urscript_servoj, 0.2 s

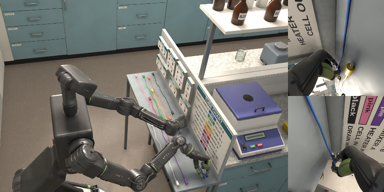R joints 47 7 -28 72 -31 -86 -2, 644 -279 42, 0 -80 -60, 100 0 1, 2, tips 15 35 124, 16 58 125, 6 45 63, -10 43 56, -22 42 51. L joints 66 -3 -72 47 -2 -92 29, 652 129 12, 1 80 -60, -100 0 -1, 2, tips 15 -34 125, 16 -59 126, 6 -44 74, -10 -40 66, -22 -39 59. Torso joints 370. Base. Camera -16 -1054 1373, 26 71 -66, 96 -29 7
servoj([0.8119, 0.1195, -0.4959, 1.2600, -0.5416, -1.4986, -0.0328]) # right
rq_move(250) # right
set_thumb([0.015, 0.035, 0.124]) # right
set_index([0.016, 0.058, 0.125]) # right
set_middle([0.006, 0.045, 0.063]) # right
set_ring([-0.010, 0.043, 0.056]) # right
set_little([-0.022, 0.042, 0.051]) # right
servoj([1.1587, -0.0466, -1.2576, 0.8274, -0.0265, -1.5989, 0.5101]) # left
rq_move(250) # left
set_thumb([0.015, -0.034, 0.125]) # left
set_index([0.016, -0.059, 0.126]) # left
set_middle([0.006, -0.044, 0.074]) # left
set_ring([-0.010, -0.040, 0.066]) # left
set_little([-0.022, -0.039, 0.059]) # left
set_torso([0.370])
set_base([0.000, 0.000, 0.0000])

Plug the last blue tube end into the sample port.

rq_move(255) # right
set_thumb([0.016, 0.046, 0.120]) # right
set_index([0.018, 0.048, 0.121]) # right
set_middle([0.006, 0.045, 0.062]) # right
set_ring([-0.010, 0.042, 0.056]) # right
set_little([-0.022, 0.042, 0.050]) # right
servoj([1.1580, -0.0424, -1.2572, 0.8375, -0.0264, -1.6048, 0.5092]) # left
rq_move(255) # left
set_thumb([0.017, -0.047, 0.120]) # left
set_index([0.018, -0.047, 0.121]) # left
set_middle([0.006, -0.044, 0.071]) # left
set_ring([-0.010, -0.040, 0.063]) # left
set_little([-0.021, -0.039, 0.057]) # left
set_base([0.000, 0.000, -0.0002])
